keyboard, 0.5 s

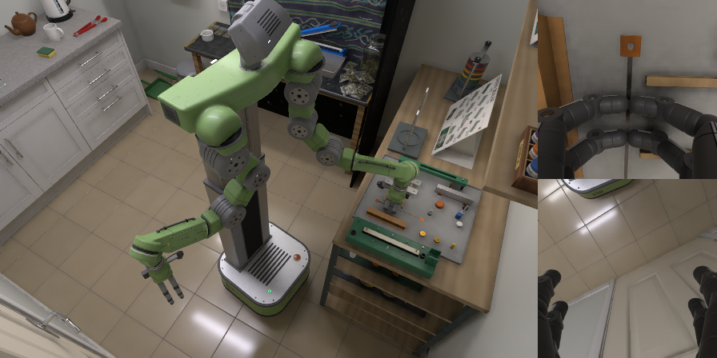R -402 1198 487, 0 100 0, 55 0 -84, 126, tips 18 -74 147, 18 74 147, -18 74 147, -18 -74 147. L 500 1339 874, 0 100 -1, 51 0 86, 0, tips 18 8 130, 18 -7 130, -18 -7 131, -18 8 131. Base. Camera 1341, -3 79 62, 100 4 0

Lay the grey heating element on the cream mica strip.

L> a1 r14 s3
